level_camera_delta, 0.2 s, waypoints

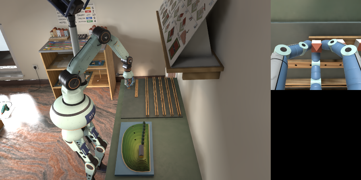R -114 1030 1556, 1 100 0, 53 -1 85, 13, tips 0 -16 147, 15 10 147, -9 5 146. Base. Camera 1909, -3 57 82, 100 6 0

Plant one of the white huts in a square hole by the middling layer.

R499486490500500500487t500506498i493495497m505497497
